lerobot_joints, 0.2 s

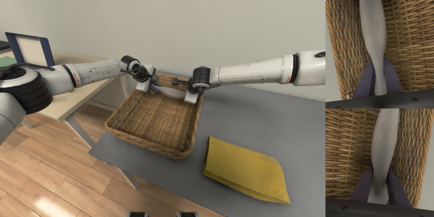R joints 103 25 -120 90 -118 53 8, 648 -130 822, 61 -1 -79, 76 -29 58, 31. L joints 89 16 -102 58 -85 42 -72, 707 24 821, 46 -39 -79, -76 29 -59, 19. Torso joints 264. Base. Head 0 46. Camera 151 0 1235, 70 0 -72, 0 -100 0
{"right_j1.pos": 103.1, "right_j2.pos": 24.9, "right_j3.pos": -119.8, "right_j4.pos": 90.1, "right_j5.pos": -118.2, "right_j6.pos": 53.4, "right_j7.pos": 7.7, "right_grip.pos": 24, "left_j1.pos": 89.2, "left_j2.pos": 15.9, "left_j3.pos": -102.0, "left_j4.pos": 58.1, "left_j5.pos": -85.3, "left_j6.pos": 41.7, "left_j7.pos": -72.5, "left_grip.pos": 14, "t1.pos": 264.3, "forward.pos": 0.0, "left.pos": 0.0, "turn_left.pos": 0.0, "pan.pos": 0.1, "tilt.pos": 45.8}

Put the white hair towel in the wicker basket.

{"right_j1.pos": 103.4, "right_j2.pos": 25.1, "right_j3.pos": -119.7, "right_j4.pos": 90.8, "right_j5.pos": -118.2, "right_j6.pos": 53.8, "right_j7.pos": 7.9, "right_grip.pos": 33, "left_j1.pos": 89.6, "left_j2.pos": 16.2, "left_j3.pos": -101.7, "left_j4.pos": 58.3, "left_j5.pos": -84.9, "left_j6.pos": 42.5, "left_j7.pos": -72.6, "left_grip.pos": 46, "t1.pos": 264.3, "forward.pos": 0.0, "left.pos": 0.0, "turn_left.pos": 0.0, "pan.pos": 0.1, "tilt.pos": 45.8}
